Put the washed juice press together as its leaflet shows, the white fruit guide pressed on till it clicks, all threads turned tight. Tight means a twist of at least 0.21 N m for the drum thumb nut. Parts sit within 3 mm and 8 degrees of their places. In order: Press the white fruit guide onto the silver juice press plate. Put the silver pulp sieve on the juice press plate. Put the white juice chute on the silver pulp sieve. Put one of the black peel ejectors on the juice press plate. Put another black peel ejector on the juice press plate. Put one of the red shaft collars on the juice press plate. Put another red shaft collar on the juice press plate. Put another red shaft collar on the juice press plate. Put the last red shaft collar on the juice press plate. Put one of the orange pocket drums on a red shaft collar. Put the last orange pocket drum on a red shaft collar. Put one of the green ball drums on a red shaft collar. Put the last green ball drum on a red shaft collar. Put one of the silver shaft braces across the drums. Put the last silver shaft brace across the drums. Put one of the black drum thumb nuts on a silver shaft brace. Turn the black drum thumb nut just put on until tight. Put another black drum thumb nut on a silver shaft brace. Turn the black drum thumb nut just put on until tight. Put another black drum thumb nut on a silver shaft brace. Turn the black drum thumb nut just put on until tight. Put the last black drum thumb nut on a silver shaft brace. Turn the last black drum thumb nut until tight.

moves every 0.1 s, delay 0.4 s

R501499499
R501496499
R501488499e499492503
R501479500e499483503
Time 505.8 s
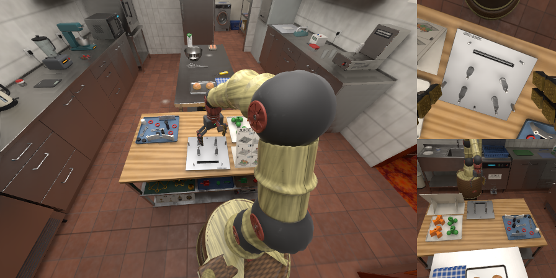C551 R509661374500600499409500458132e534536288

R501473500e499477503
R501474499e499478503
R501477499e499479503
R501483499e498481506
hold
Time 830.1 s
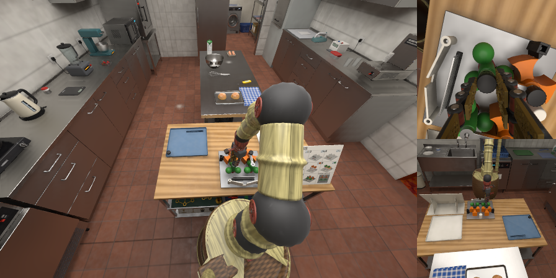C551 R547710364500600499473501596030e544552309

R500499499501557500500
R500499499500557500500
R500499499500554500500
R500499499500535500500
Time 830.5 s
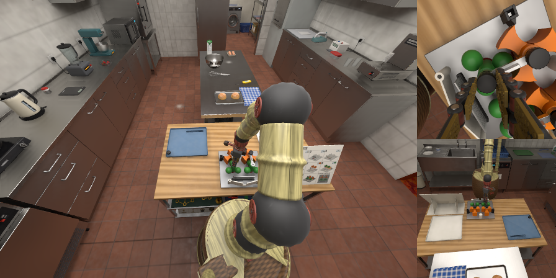C551 R547710364500600499548501587030e544552309

hold
R500499499500502500500
hold
hold
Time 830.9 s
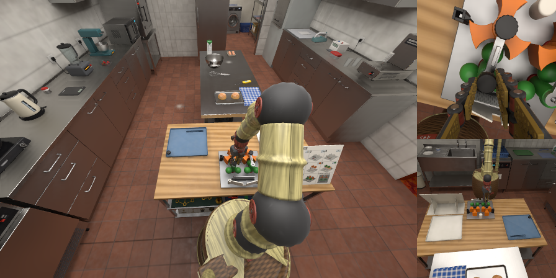C551 R547710364500600499596501528030e544551309

R500499499500500500510
R500499499500500500507
hold
hold
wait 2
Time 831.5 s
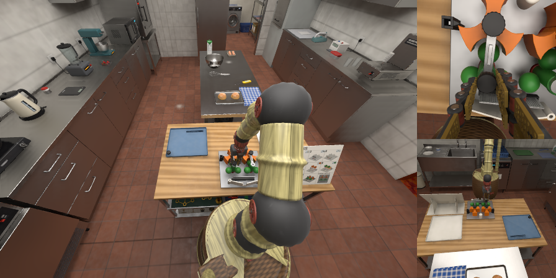C551 R547710364500600499599501516030e544551309

R500499498500488500500
R500499499500467500500
R500499499500450500500
R500498499500444500500
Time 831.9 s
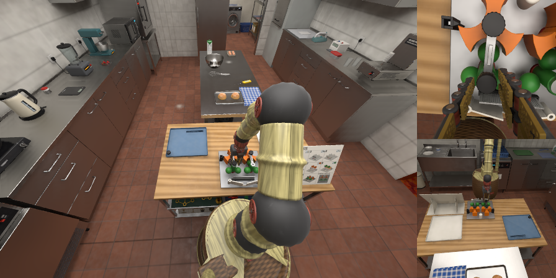C551 R547710364500600499599501516037e544552309

R500498498500443500500
R500498499501443500500
R500498499501443500500
R500498499500443500500
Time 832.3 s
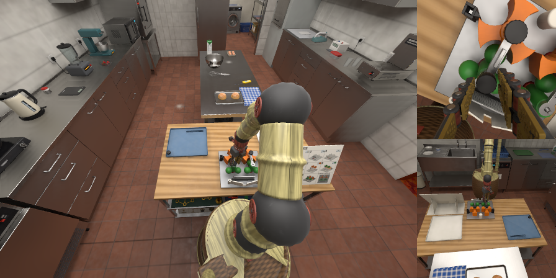C551 R547710364500600499580501560037e544552309

R500499499500443500500
R500499499500443500500
R500499499500443500500
R500498499500442500500
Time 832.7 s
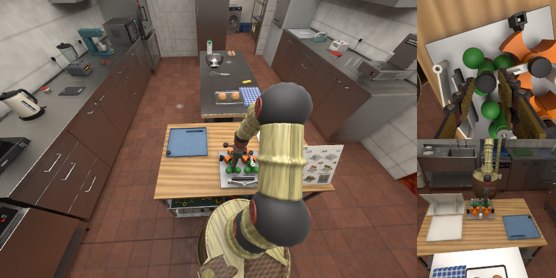C551 R547710364500600500513500599037e544551308

R500498499500442500500
R501498498500443500500
R500499498500443500500
R500499499500443500500
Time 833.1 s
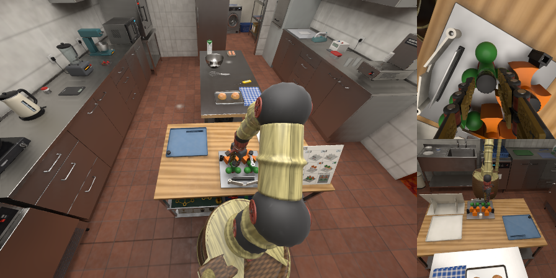C551 R547710364500600499439500579037e544551308

R500499499500443500500
R500498499500443500500
R500498499501443500500
R500498499501443500500
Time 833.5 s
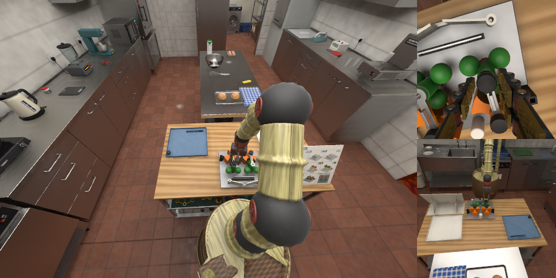C551 R547710364500600499401500511037e544551309

R500499498500443500500
R500499499500442500500
R500499499500442500500
R500498499501443500500
